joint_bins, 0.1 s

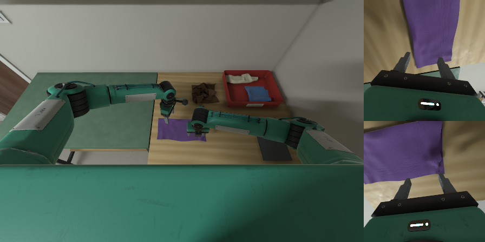R joints 46 29 -85 102 44 -80 76, 464 -82 72, 8 0 -100, -1 -100 0, 71. L joints 65 20 -99 79 73 -71 -46, 569 72 89, -8 0 -100, -94 33 8, 71. Torso joints 820. Base. Head 0 60. Camera 123 0 814, 50 0 -87, 0 -100 0

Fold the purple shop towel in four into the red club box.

129 126 126 127 128 129 130 170 128 126 127 125 129 128 114 167 128 128 128 128 128 128
